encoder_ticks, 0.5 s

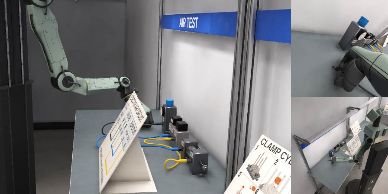R joints -59 11 78 -36 -77 86, 439 393 -2, 3 11 -99, 95 -33 0, 4, tips 22 39 129, 24 72 130, 8 53 89, -13 48 79. Torso joints 830. Base. Camera 1143 -1322 565, -37 91 -21, 92 38 3
1371,2168,2933,1641,1177,3022,4,22,39,129,24,72,130,8,53,89,-13,48,79,830,0,0,2048

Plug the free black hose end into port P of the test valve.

1371,2168,2934,1642,1177,3022,0,23,44,127,25,66,129,8,53,89,-13,48,79,830,0,0,2048
